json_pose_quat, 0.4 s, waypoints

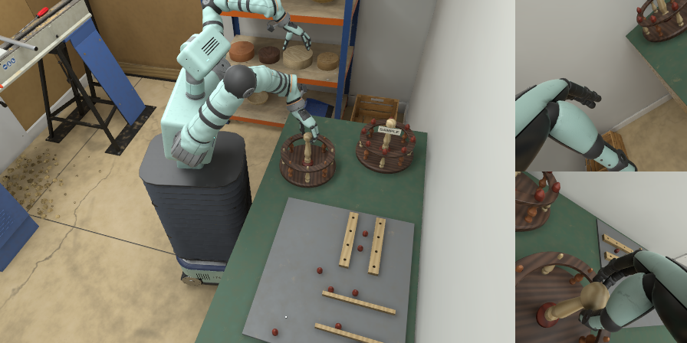R 458 -54 1047, -1 -1 -100, 69 -73 0, 36, tips 12 15 104, 20 64 105, 5 64 105. L 401 371 1147, 0 0 -100, -100 0 0, 81, tips 13 10 103, 18 -89 104, 3 -90 105. Base. Camera 452 -1070 2014, -12 65 -75, 99 10 -8
{"right": {"position": [0.458, -0.054, 1.047], "rotation": [0.002, 0.929, 0.369, -0.004], "gripper": 0.036, "thumb": [0.012, 0.015, 0.104], "index": [0.020, 0.064, 0.105], "middle": [0.005, 0.064, 0.105]}, "left": {"position": [0.401, 0.371, 1.147], "rotation": [0.000, 0.706, -0.708, 0.001], "gripper": 0.081, "thumb": [0.013, 0.010, 0.103], "index": [0.018, -0.089, 0.104], "middle": [0.003, -0.090, 0.105]}, "base": [0.000, 0.000, 0.000]}

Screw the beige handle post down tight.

{"right": {"position": [0.458, -0.055, 1.046], "rotation": [0.000, 0.699, 0.715, -0.001], "gripper": 0.037, "thumb": [0.012, 0.014, 0.104]}, "left": {"position": [0.401, 0.370, 1.147], "rotation": [0.000, 0.707, -0.707, 0.000]}}
